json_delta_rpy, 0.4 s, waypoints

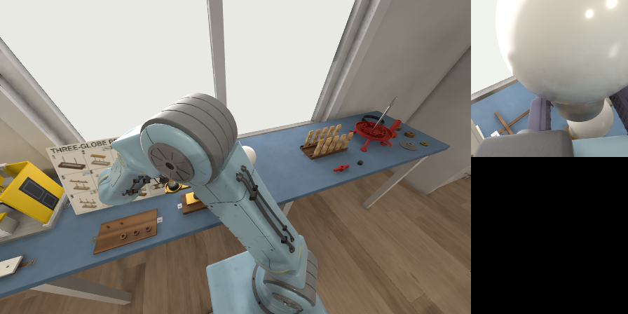R 480 225 1194, 70 -72 1, -68 -66 31, 51. Base. Camera 18 158 1528, 69 -23 -69, -32 -95 0

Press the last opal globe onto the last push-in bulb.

{"arm": {"position": {"x": -13.6, "y": 66.7, "z": -86.6}, "rotation": {"roll": 13.1, "pitch": -12.7, "yaw": 7.0}, "grip": 0.45}, "base": {"forward": 0.0, "left": 0.2, "turn_left": 0.0}}
